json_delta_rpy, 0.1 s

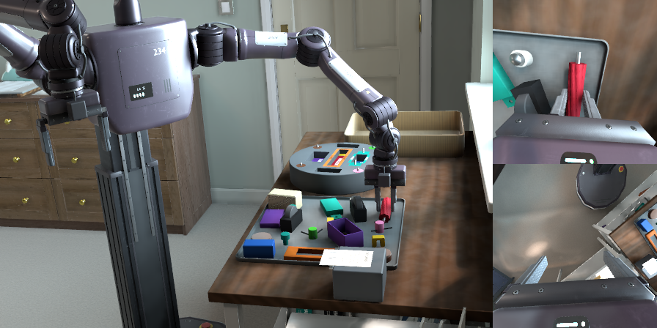R 399 -314 400, 0 0 -100, 0 100 0, 110. L 468 517 29, 0 0 -100, 79 62 0, 29. Base. Camera 1628 -737 778, -78 53 -33, 58 81 -9

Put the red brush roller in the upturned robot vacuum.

{"left": {"position": {"x": 0.0, "y": -0.1, "z": 1.0}, "grip": 0.00}}
